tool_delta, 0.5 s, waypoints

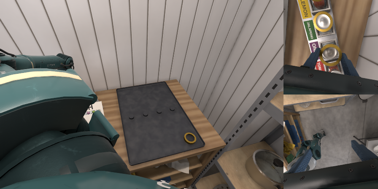R 338 196 -357, 0 100 0, 35 0 -94, 110. L -415 504 557, -25 97 -6, -20 1 98, 57. Base. Head 50 42. Camera 633, 0 67 74, 100 0 0

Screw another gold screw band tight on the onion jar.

R500500500 L495499514500500500489 B500500500 E499500
